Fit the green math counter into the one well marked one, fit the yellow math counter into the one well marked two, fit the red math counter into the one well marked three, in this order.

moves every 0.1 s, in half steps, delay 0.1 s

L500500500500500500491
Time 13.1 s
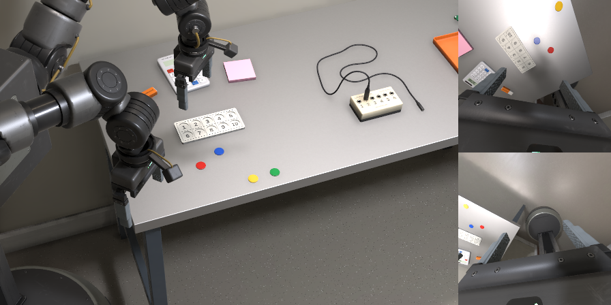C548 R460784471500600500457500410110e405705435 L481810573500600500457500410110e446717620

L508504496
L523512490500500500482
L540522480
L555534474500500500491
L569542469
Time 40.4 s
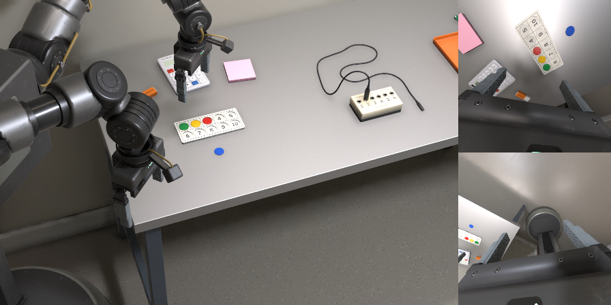C548 R460784471500600500457500410110e405705436 L479828597500600500457500410110e440735638

hold
hold
hold
hold
hold
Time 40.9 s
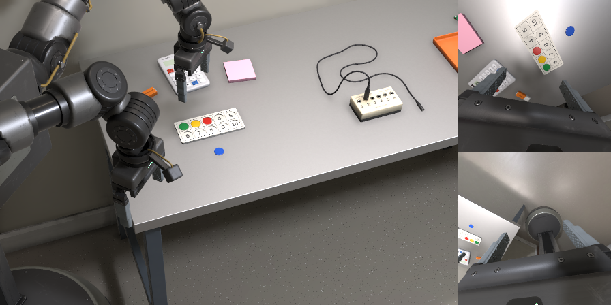C548 R460784471500600500457500410110e405705436 L479828597500600500457500410110e440735638

done
